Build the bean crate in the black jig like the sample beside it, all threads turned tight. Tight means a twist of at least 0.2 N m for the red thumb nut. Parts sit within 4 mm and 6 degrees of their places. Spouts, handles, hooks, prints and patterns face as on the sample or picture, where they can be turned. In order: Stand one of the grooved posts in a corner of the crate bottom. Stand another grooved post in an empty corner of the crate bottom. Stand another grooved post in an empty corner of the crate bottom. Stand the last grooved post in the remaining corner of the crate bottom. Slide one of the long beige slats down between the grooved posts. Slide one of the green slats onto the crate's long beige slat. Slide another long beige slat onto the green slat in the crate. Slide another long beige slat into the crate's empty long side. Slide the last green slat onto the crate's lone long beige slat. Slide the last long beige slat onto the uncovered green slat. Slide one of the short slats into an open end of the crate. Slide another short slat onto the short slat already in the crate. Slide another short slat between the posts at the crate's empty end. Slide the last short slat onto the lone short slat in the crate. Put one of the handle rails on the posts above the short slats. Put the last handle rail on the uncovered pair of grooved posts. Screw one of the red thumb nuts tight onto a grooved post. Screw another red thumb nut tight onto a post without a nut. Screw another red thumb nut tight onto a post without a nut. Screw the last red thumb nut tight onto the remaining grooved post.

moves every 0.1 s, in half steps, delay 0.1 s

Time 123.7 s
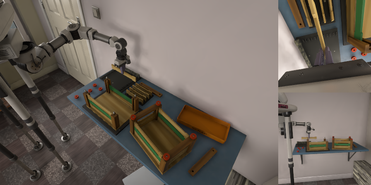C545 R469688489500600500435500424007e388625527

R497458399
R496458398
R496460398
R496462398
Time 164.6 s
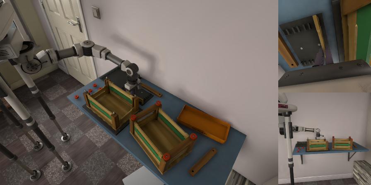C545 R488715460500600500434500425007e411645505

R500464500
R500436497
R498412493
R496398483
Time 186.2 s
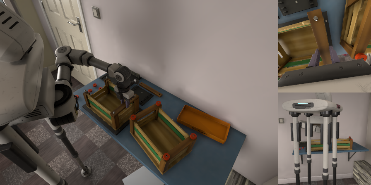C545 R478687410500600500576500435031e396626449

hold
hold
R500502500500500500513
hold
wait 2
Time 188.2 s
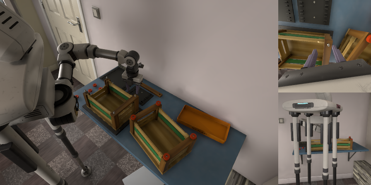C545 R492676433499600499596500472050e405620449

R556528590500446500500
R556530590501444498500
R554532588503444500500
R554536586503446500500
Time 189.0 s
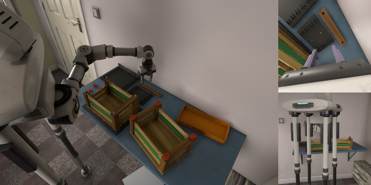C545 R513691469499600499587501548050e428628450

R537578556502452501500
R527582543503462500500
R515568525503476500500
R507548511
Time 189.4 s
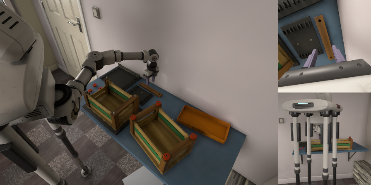C545 R520706480499600500568501573050e438637449

R502524501501498498500
hold
hold
hold
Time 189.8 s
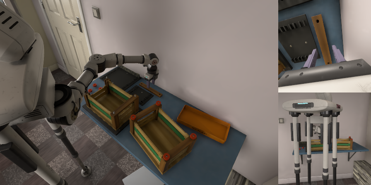C545 R521711481499600500566500575050e438639449

R500512497
R501524496
R501540496
R500546497
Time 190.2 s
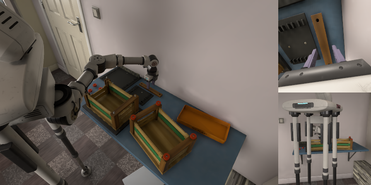C545 R521715480499600500566500575050e438641449

R500540497
R500526500
R500512500
R500508500
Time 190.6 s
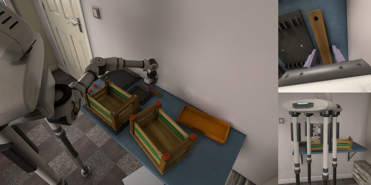C545 R521721480499600500566501575050e439644449

R500508500500500500460
R500508500500500500460
R500508500500500500460
hold
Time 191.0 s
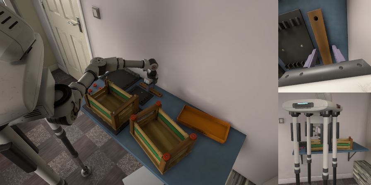C545 R521721480499600499566501575050e439644449

hold
R503508503503500500464
hold
R500506500
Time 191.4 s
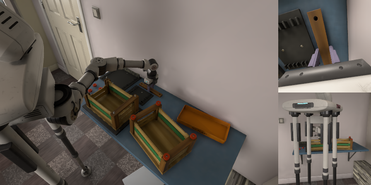C545 R521721480499600500566501575031e439644449

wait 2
R500496500
R500482500
R500460500
R500444500
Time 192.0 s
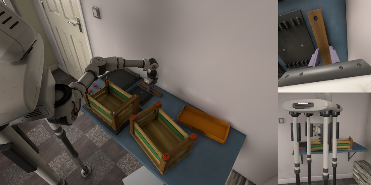C545 R521717480499600500566500575031e438642449

R500448500
R500464500
R500482500
R500494500
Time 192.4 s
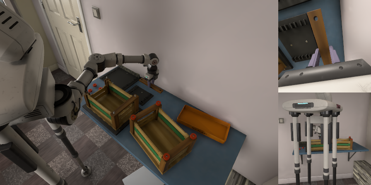C545 R521709480499600500566500575031e438637449

hold
hold
B498500503
B493501513
B485502527
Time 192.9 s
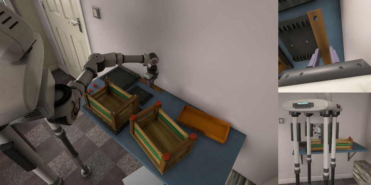C545 R518709482499600500566501576031e435637450

B477502541
B470502553
B464502563
B460502569
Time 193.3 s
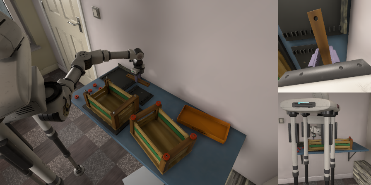C545 R485709500499600500554501584031e408637457

B458502573
B458501574
B460501572
B463501566
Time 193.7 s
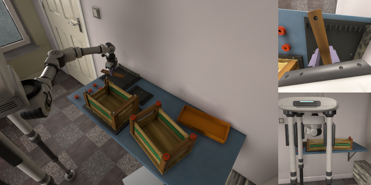C545 R432709518499600500535501594031e366638459

B468502557
B474502547
B481502534
B489501520
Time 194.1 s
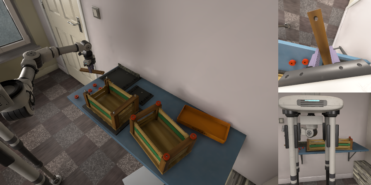C545 R395709523499600500521500598031e338638455

hold
hold
hold
hold
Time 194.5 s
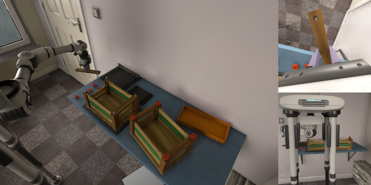C545 R392709523499600500520501598031e336637455

hold
R507492485500504500500
R515482469500510500500
R526466449500530500500
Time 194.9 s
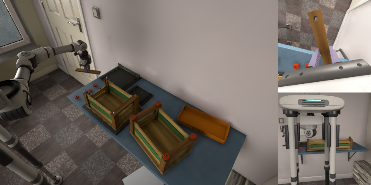C545 R393708520499600500523500597031e334636455

R535456433500550500500
R539452424500566500500
R537452424498572499500
R537454424497574500500
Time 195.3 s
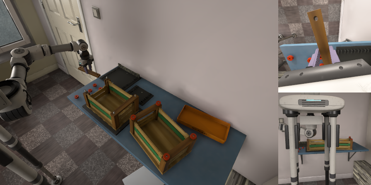C545 R401698506499600501562500579031e329630452

R537454424499574502500
R539454424500574500500
R538454425498574499500
R538454425498574499500
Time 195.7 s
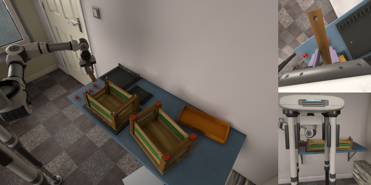C545 R409688490499600501594500535031e328624451

R538454425500574500500
R537454424499572502500
R538456422497572500500e513492503
R538460422498574499500e515496504
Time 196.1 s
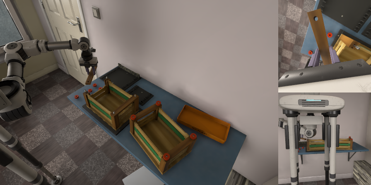C545 R417679474500600501598500483031e330621451

R539464421500574500500e523494506
R540470419500566500500
R541480422500556500500
R531502440499536502500
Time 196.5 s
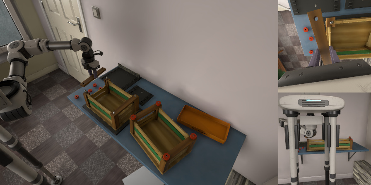C545 R425673457500600501579500439031e335619452

R518520463497516500500
R507526485
R501520496
R501510498
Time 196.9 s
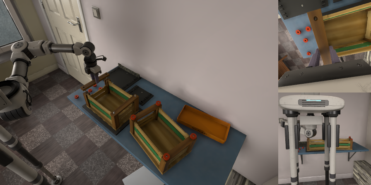C545 R427677452500600500574500433031e338621453

hold
hold
hold
R499502504
R498504506500498500500
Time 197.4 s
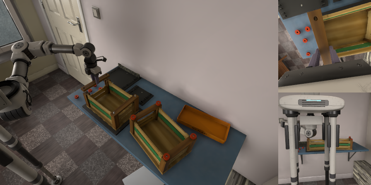C545 R427677452500600500574500433031e338622453

R498506509
R498506509500498500500
R497506510
R498508509502498501500
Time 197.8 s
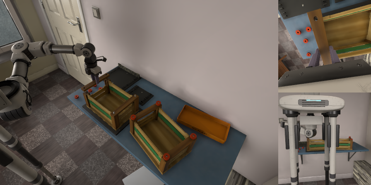C545 R427679454500600500575500434031e337622453

R499510504
R500510500
R501512498
R501514498
